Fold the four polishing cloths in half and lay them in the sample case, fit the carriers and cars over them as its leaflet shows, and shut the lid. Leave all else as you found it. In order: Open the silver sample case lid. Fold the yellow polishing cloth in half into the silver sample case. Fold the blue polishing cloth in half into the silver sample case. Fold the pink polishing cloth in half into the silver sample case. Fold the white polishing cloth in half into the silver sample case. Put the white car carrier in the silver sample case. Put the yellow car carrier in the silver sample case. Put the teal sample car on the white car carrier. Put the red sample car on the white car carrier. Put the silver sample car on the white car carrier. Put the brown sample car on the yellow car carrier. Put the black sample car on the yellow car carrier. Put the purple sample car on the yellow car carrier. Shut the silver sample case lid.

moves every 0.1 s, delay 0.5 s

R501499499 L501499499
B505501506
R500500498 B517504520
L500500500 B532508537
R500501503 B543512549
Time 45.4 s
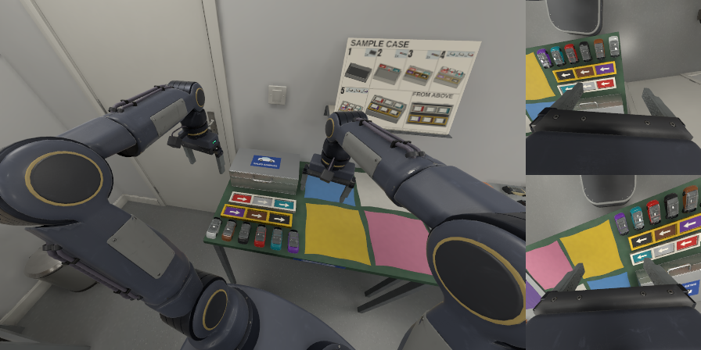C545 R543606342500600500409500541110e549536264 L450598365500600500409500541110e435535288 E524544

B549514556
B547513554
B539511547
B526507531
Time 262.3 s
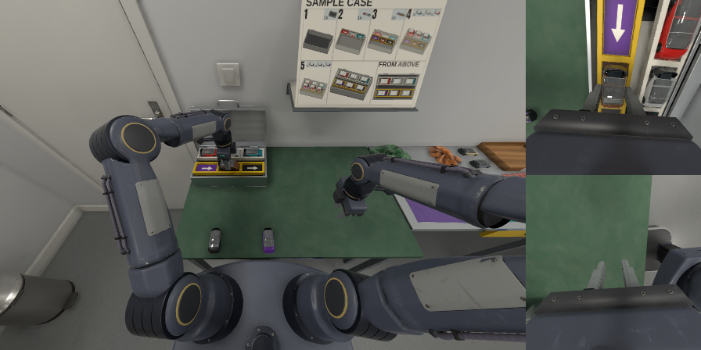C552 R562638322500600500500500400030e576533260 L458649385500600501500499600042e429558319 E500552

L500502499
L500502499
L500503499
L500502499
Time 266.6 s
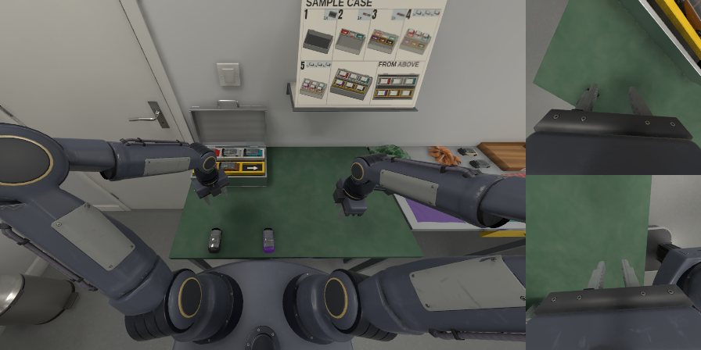C552 R562638322500600500500500400030e577533261 L452648336500600500586500551057e414540288 E500552

L498517467500517500500
L499519471500515500500
L500521477500511500500
L500518484499507500500
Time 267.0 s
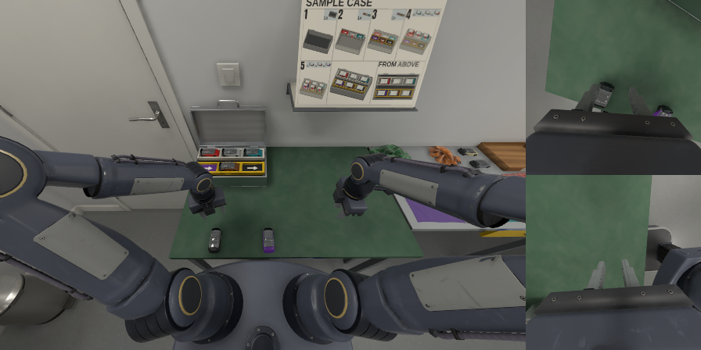C552 R562638322500600500500500400030e577533261 L451653322500600500596500526057e413538282 E500552

L500513490500504500500
L500507495
L500501498500500500500
hold
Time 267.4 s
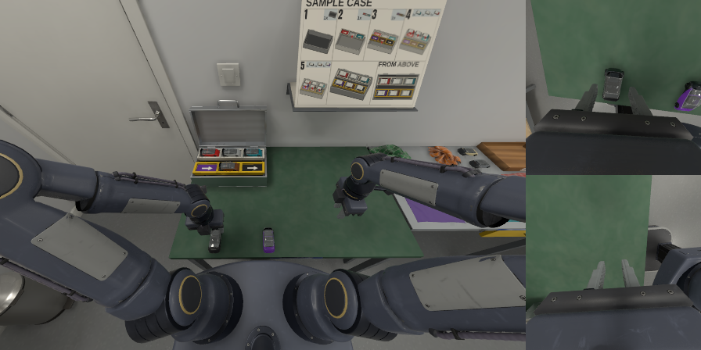C552 R562638322500600500500500400030e577533261 L450662310500600501600500504057e413539284 E500552

hold
hold
L500502500
L500504500
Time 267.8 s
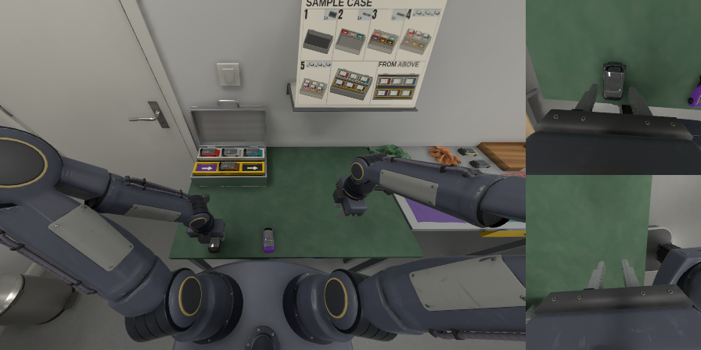C552 R562638322500600500500500400030e577533261 L450665308500600500600500501057e414540288 E500552

L500507500
L500509499
L500510499
L500509499
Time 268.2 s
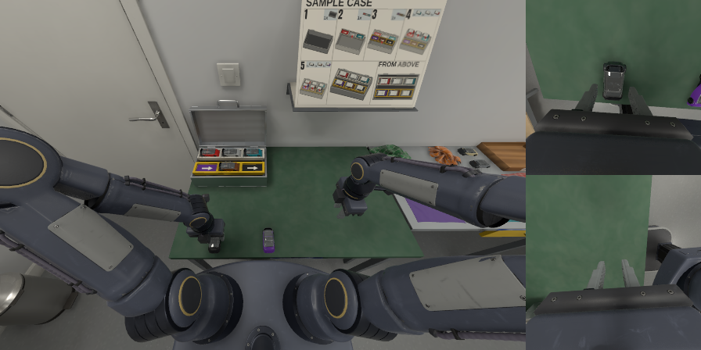C552 R562638322500600500500500400030e577533261 L450666308500600500600500501057e414541289 E500552

L500506499
L500503500
hold
L500500499500499500500
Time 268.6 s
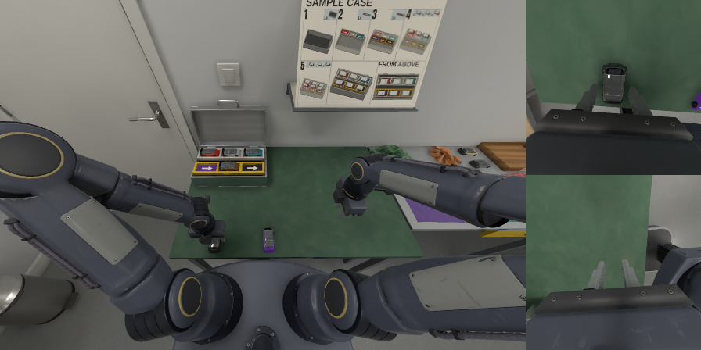C552 R562638322500600500500500400030e577533261 L450670308500600500600500501057e414543294 E500552

L500500499
hold
hold
hold
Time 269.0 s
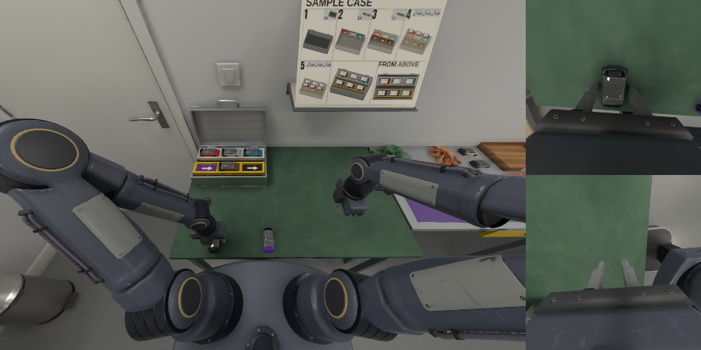C552 R562638322500600500500500400030e577533261 L450672308500600500600500501057e415544297 E500552

L500499499500500500479
hold
L500500499
hold
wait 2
